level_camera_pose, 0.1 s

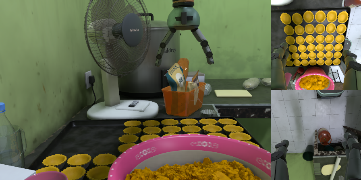R 888 125 769, 0 100 0, -99 0 15, 126, tips 0 -75 146, 12 74 147, -12 74 147. L 137 85 735, 0 100 0, 99 0 -15, 126, tips 0 75 145, 12 -74 147, -12 -74 147. Camera 1158, -1 22 97, 100 5 0
R722531442500600500401500515126t500500500i500500500m500500500 L534521434500600500599500485126t500500500i500500500m500500500

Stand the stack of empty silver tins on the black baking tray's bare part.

R722531443 Lt500499500i500501500m500501500
